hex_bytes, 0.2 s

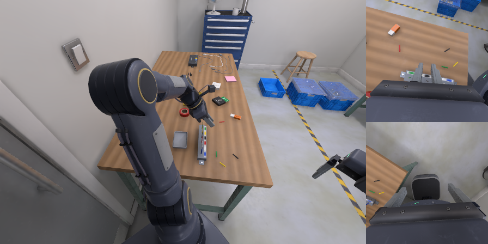R 419 406 140, 0 100 0, 56 0 -83, 110. L 128 478 472, 60 80 -5, 1 -7 -100, 20. Camera 1397, 0 71 70, 100 0 0

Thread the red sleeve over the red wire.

8008028008008008010008F360E93E84C543762D07
